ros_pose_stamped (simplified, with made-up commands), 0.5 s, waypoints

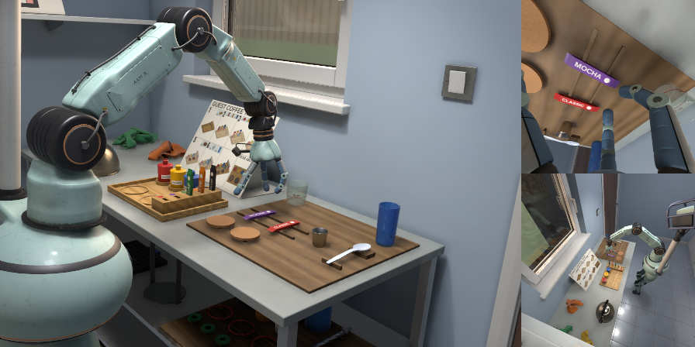R 600 47 95, 8 -13 -99, 100 0 8, 97, tips 0 -116 124, 23 13 147, -23 13 146. Base. Camera -398 -1020 560, 64 71 -28, 75 -66 5
pose: {position: {x: 0.5998, y: 0.0466, z: 0.0946}, orientation: {x: 0.709, y: 0.702, z: -0.015, w: 0.074}}
gripper: {position: 0.0968}
thumb: {thumb_x: 0.0000, thumb_y: -0.1157, thumb_z: 0.1237}
index: {index_x: 0.0233, index_y: 0.0132, index_z: 0.1470}
middle: {middle_x: -0.0232, middle_y: 0.0132, middle_z: 0.1464}
base: {forward: 0.0000, left: 0.0000, turn_left: 0.000}

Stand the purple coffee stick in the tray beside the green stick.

pose: {position: {x: 0.6022, y: 0.0453, z: 0.0885}, orientation: {x: 0.707, y: 0.707, z: -0.004, w: -0.003}}
gripper: {position: 0.0965}
thumb: {thumb_x: 0.0000, thumb_y: -0.1151, thumb_z: 0.1240}
index: {index_x: 0.0231, index_y: 0.0132, index_z: 0.1470}
middle: {middle_x: -0.0233, middle_y: 0.0137, middle_z: 0.1463}
